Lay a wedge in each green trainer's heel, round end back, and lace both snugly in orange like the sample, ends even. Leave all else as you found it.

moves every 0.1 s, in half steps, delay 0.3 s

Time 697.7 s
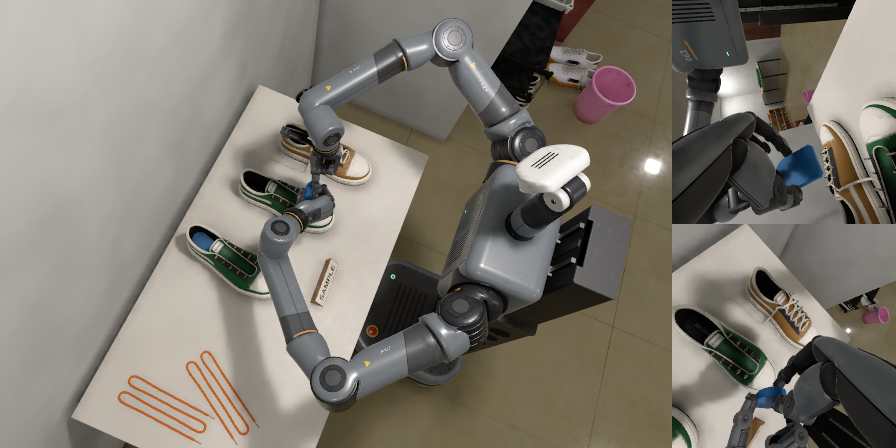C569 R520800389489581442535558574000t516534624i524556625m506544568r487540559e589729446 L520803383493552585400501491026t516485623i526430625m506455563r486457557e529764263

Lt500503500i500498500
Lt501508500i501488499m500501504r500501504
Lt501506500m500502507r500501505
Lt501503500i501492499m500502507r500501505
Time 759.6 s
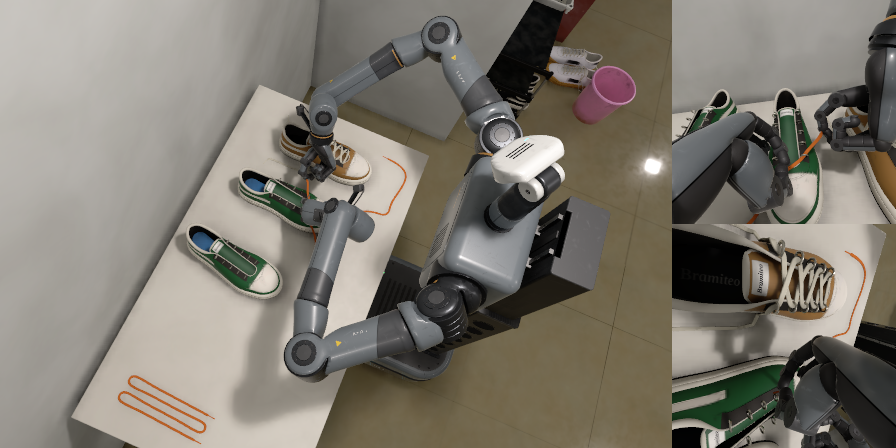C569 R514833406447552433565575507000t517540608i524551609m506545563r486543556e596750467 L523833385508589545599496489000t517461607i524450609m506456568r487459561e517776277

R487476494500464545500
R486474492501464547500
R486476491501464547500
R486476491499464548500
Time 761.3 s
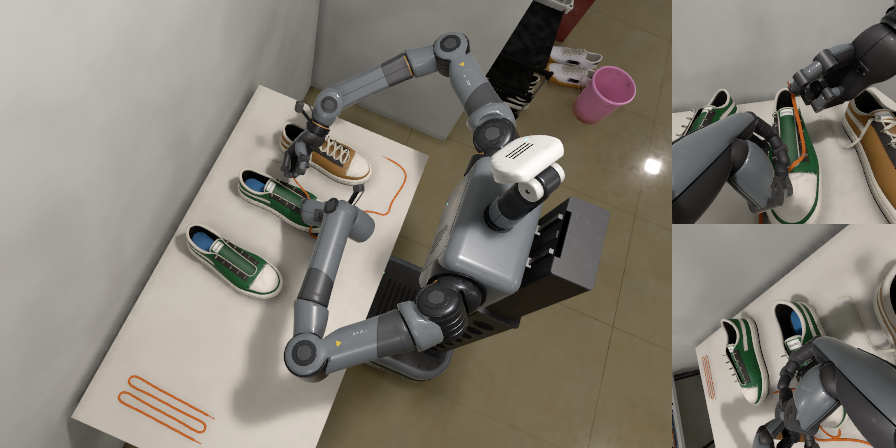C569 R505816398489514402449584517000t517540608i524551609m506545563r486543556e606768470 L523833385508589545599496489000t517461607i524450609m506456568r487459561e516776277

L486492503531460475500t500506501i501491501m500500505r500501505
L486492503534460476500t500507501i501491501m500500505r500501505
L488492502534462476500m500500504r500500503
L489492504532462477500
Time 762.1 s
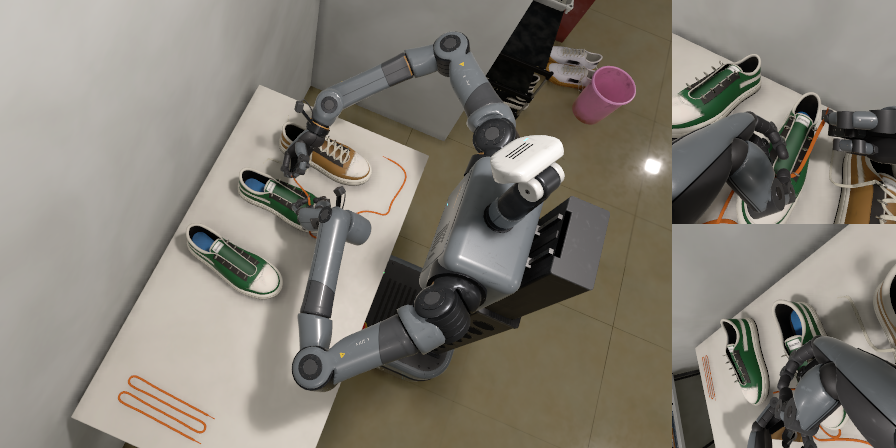C569 R505816398489514402449584517000t517540608i524551609m506545563r486543556e606768470 L518828388500559581587460530004t517468608i525439609m506456575r487460567e523787271

L490492506532462477500
L490492506532462477500
L490494506532462477500
L492494507530464478500
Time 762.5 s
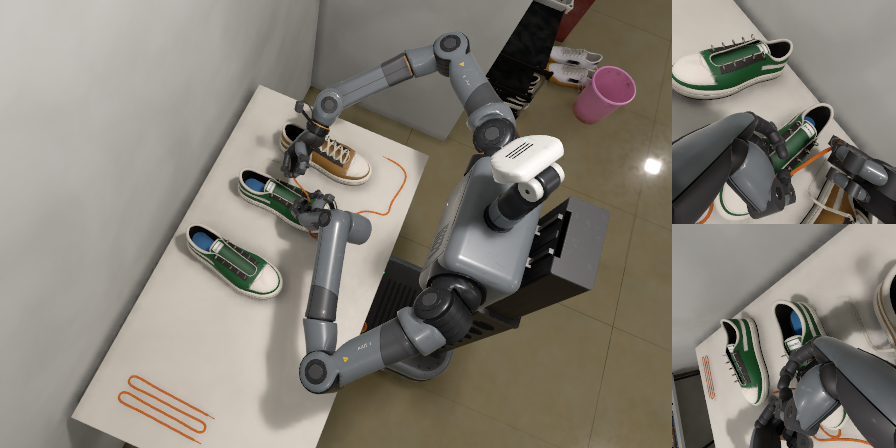C569 R505816398489514402449584517000t517540608i524551609m506545563r486543556e606768470 L515826390486542590570440539004t517468608i525439609m506456575r487460567e527796271

L496496506518476486500
L499498503507492495500
hold
hold
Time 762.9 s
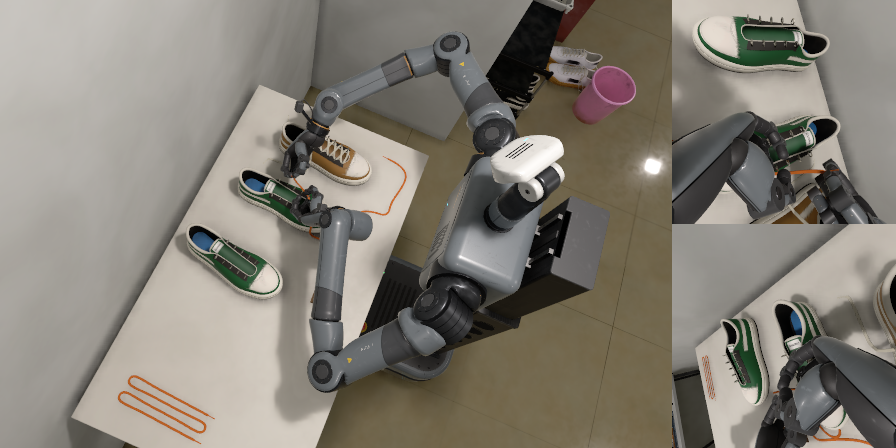C569 R505816398489514402449584517000t517540608i524551609m506545563r486543556e606768470 L513825391468527591549422540004t517468608i525439609m506456575r487460567e532803273

L496504512
L490508525
L490508530
L491508527
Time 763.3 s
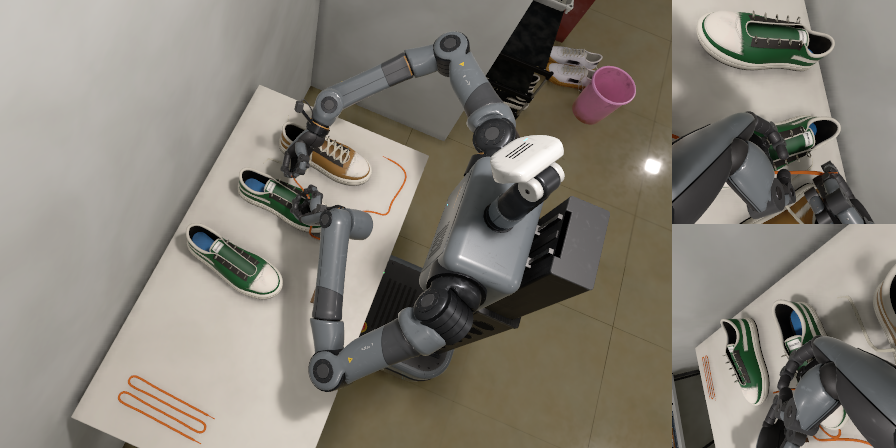C569 R505816398489514402449584517000t517540608i524551609m506545563r486543556e606768470 L512825393469526591549422539004t517468608i525439609m506456575r487460567e532804274

L492508524
L493506520
L496502512
hold
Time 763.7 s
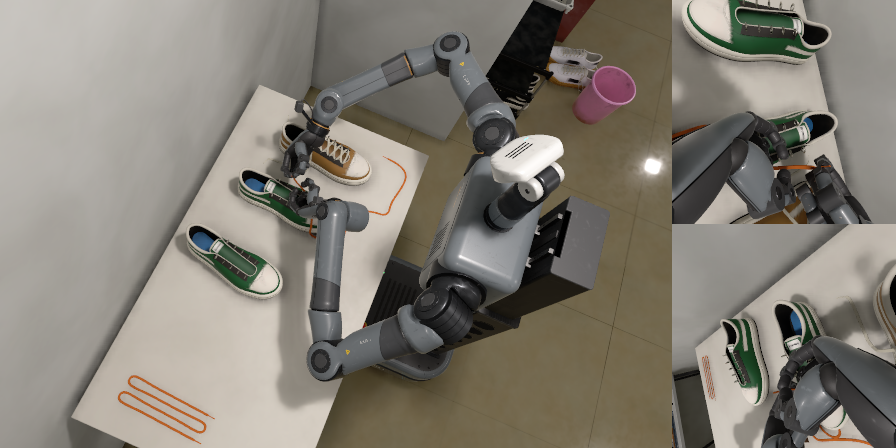C569 R505816398489514402449584517000t517540608i524551609m506545563r486543556e606768470 L510827398469526591549422539004t517468608i525439609m506456575r487460567e531805280

hold
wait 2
Lt501496500i500503500
Lt500493500i499506500
hold
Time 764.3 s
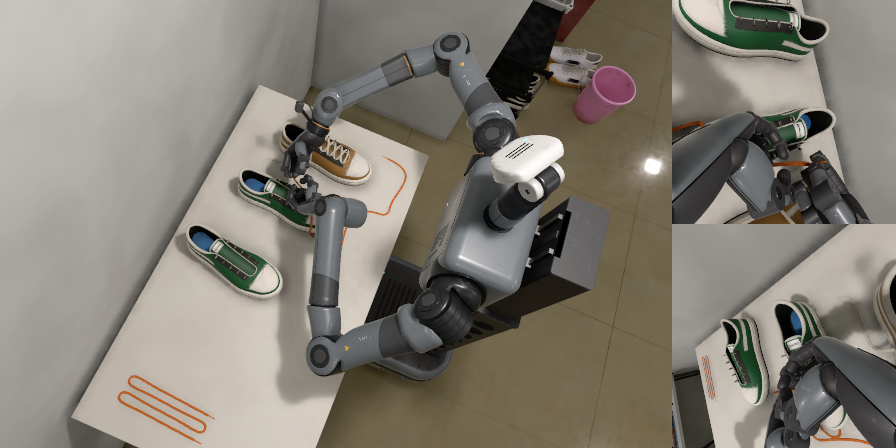C569 R505816398489514402449584517000t517540608i524551609m506545563r486543556e606768470 L510827400469526591549422539004t517468608i525439609m506456575r487460567e530805282

Li500506500
Lt500497499i499506499
Lt500497500i499506499
Lt500496499i499506498
Lt500498499i500501499
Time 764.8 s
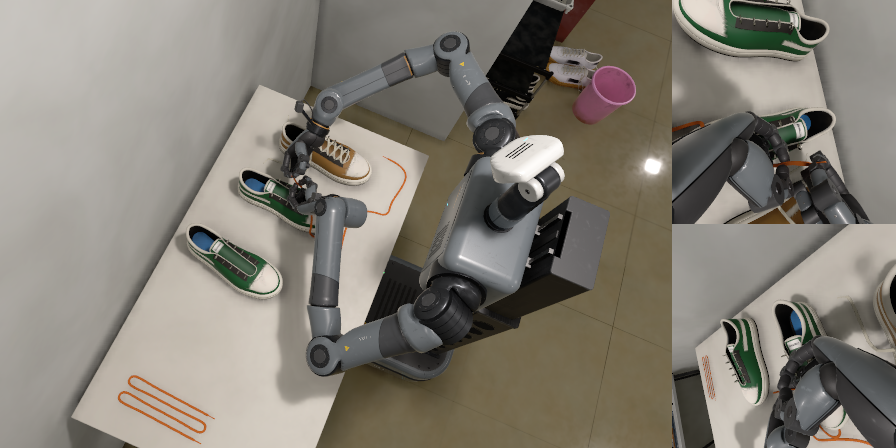C569 R505816398489514402449584517000t517540608i524551609m506545563r486543556e606768470 L510827400469526591549422539000t517462608i524447610m506456575r487460567e530805281

Lt501497498i500504498m500500499
Lt501495497i499506496m500500497r500500497
hold
L502502499m500500497r500500497
L502504499m500500497r500500497
Lm500500497r500500497
Lm500500497r500500497
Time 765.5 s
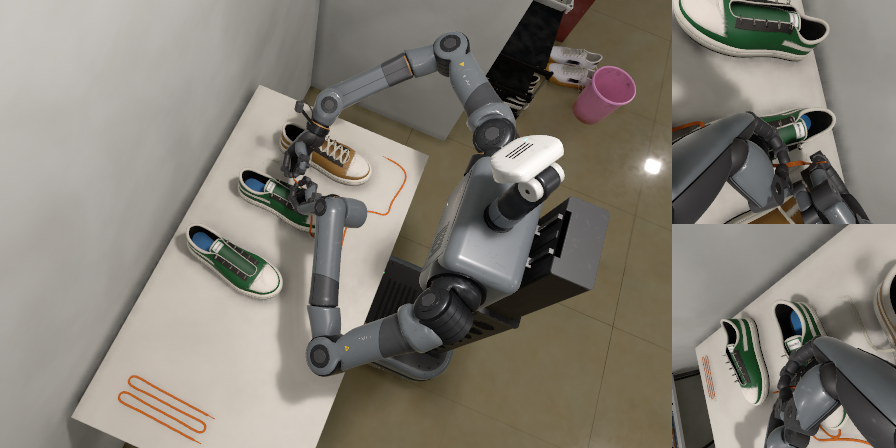C569 R505816398489514402449584517000t517540608i524551609m506545563r486543556e606768470 L510827400469526591549422539000t517461607i524450609m506456572r487460564e531805281

Lm500500497r500500497
Lm500500497
Lm500500497r500499497
Lm500500497
Rt501505498i500495497m500499501r500499501
